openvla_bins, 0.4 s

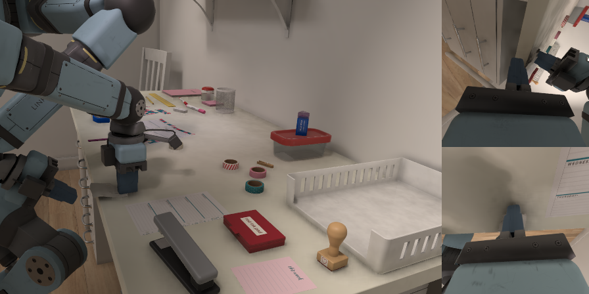R -196 83 752, -6 95 32, 51 31 -81, 0. L -308 97 727, 72 46 52, 55 -83 -3, 0. Camera 341, 6 -95 -32

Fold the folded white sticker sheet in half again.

145 126 138 128 128 128 1 128 128 128 128 128 128 0
